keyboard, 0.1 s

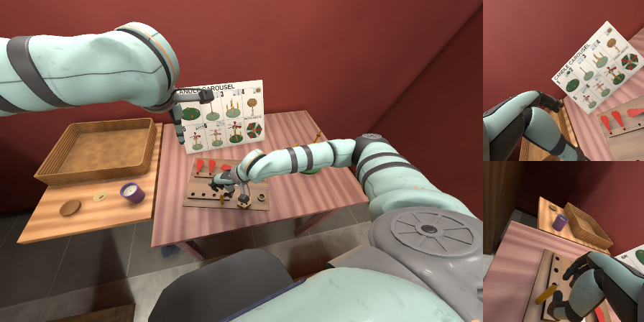R -48 520 249, -7 99 -16, -91 0 41, 12, tips 15 22 91, 14 57 92, 5 36 62. L -143 270 306, 0 100 0, 35 0 -94, 81, tips 13 10 103, 18 -89 104, 3 -90 105. Camera 605, 3 80 60, 100 -4 0

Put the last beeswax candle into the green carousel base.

R> f6 s1
